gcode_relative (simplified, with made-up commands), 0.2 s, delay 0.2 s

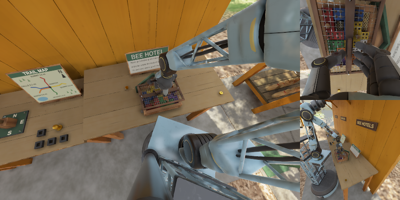R 354 271 173, 9 7 -99, 83 55 12, 24, tips 0 -24 175, 30 23 178, 0 23 178, -30 23 177. Base. Camera -4 224 760, 39 14 -91, 34 -94 0

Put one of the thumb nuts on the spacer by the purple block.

G91 G1 X12.9 Y-24.9 Z14.8 A-0.1 B0.0 C4.4 S37.5
M100 (thumb) 0.0 -0.9 0.3
